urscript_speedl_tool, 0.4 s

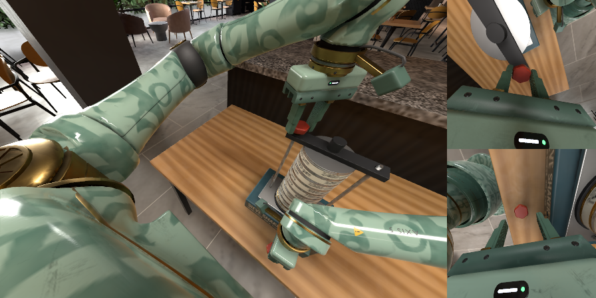R 151 494 79, 0 100 1, 56 -1 83, 60. L 170 212 258, 0 100 -1, -99 0 -17, 36. Base. Camera 575, 0 74 67, 100 0 0

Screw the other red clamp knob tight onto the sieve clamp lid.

speedl(in_tool([0.000, 0.000, 0.000, 0.00, 0.00, 0.00]), a=5) # right
rq_move(115) # right
speedl(in_tool([0.000, 0.001, 0.000, 0.01, -0.01, 0.01]), a=5) # left
rq_move(147) # left
set_base([0.000, 0.000, 0.000])
